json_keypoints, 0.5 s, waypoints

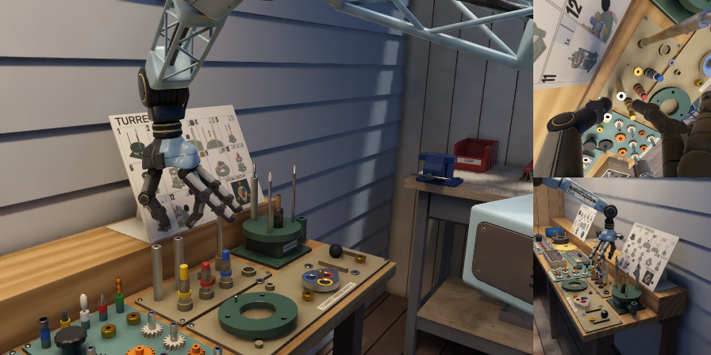R 814 314 165, -5 -6 -100, -61 -79 8, 33, tips 0 -29 175, 30 125 157, 0 27 178, -30 123 158. Camera -99 604 488, 85 -47 -24, -48 -88 2
{"arm": {"points": [820.2, 321.5, 284.7, 830.5, 335.2, 163.0, 798.4, 293.2, 167.1], "thumb": [0.0, -29.4, 175.5], "index": [30.3, 124.7, 156.8], "middle": [0.0, 26.9, 177.7], "ring": [-30.3, 123.5, 158.1]}}

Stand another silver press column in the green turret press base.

{"arm": {"points": [819.6, 320.1, 239.7, 829.9, 334.1, 118.0, 798.0, 291.7, 122.1], "thumb": [0.0, -29.5, 175.4], "index": [30.3, 124.8, 156.7], "middle": [0.0, 27.7, 177.7], "ring": [-30.3, 125.4, 156.8]}}
